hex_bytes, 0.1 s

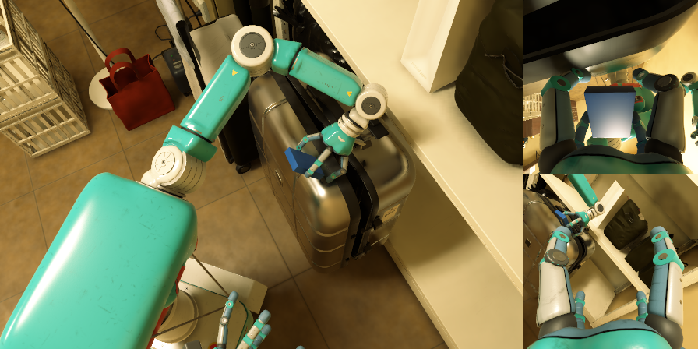R -81 783 98, 62 7 78, 78 5 -62, 126, tips 0 -73 123, 72 0 123, 0 72 123, -72 0 123. L 26 968 495, -62 70 -37, 72 31 -61, 85, tips 0 47 123, 43 0 123, 0 -51 123, -51 0 123. Camera 1724, -10 89 44, 99 11 0

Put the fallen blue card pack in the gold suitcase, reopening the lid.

8008008008008008000008008008008008008008008008008008008007B579A874800800800717800800800800800800800800800800800800
